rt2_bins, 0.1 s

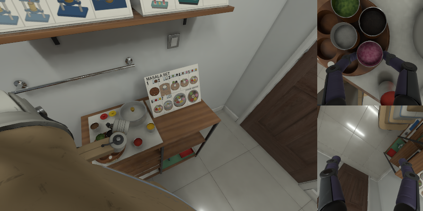R 302 -399 467, 0 0 -100, 0 100 0, 126, tips 0 -74 146, 0 74 147. L 225 429 53, -3 36 -93, 100 8 0, 48, tips 0 32 146, 0 -33 146. Base. Head 33 49. Camera 78 42 758, 55 36 -76, 55 -84 0

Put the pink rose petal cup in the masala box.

0 128 128 128 128 128 128 0 128 128 128 128 128 128 128 128 128 128 128 128 139 128 130 128 128 127 128 128 128 128 128 128
